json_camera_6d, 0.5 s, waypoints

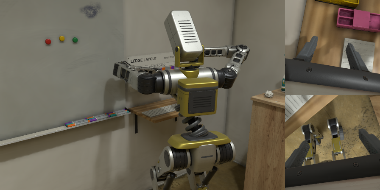R 318 -55 1708, 1 96 28, 97 -8 23, 110. L 188 -9 1936, 47 66 58, 56 29 -78, 64. Base. Camera 608, -1 -96 -28
{"right": {"position": [0.318, -0.055, 1.708], "rotation": [-0.241, -0.267, 0.933, 0.970, -0.077, 0.229], "gripper": 0.110}, "left": {"position": [0.188, -0.009, 1.936], "rotation": [0.682, -0.693, 0.235, 0.559, 0.287, -0.778], "gripper": 0.064}, "base": [0.000, 0.000, 0.000]}

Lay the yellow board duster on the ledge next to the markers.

{"right": {"position": [0.318, -0.056, 1.708], "rotation": [-0.241, -0.267, 0.933, 0.970, -0.076, 0.229], "gripper": 0.110}, "left": {"position": [0.303, -0.030, 2.027], "rotation": [0.579, -0.795, 0.180, 0.559, 0.227, -0.797], "gripper": 0.064}, "base": [0.000, 0.000, 0.000]}
